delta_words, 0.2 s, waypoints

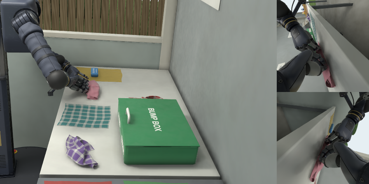R -253 807 1844, 84 53 10, -12 0 99, 0, tips 19 48 123, 21 62 124, 5 48 126, -12 51 121, -28 53 109. L -269 807 1957, 83 53 16, -19 0 98, 0, tips 18 -46 123, 22 -60 125, 5 -50 126, -12 -50 121, -27 -52 109. Base. Camera 832, 3 39 92, 100 -8 0

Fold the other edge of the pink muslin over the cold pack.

R left 2 near 2 tipleft 1t499516492i500493498m500493496r500500500l500500500 L left 4 away 2 tipleft 1t500482492i499509497m500506497r500500500l500500500 B500500500
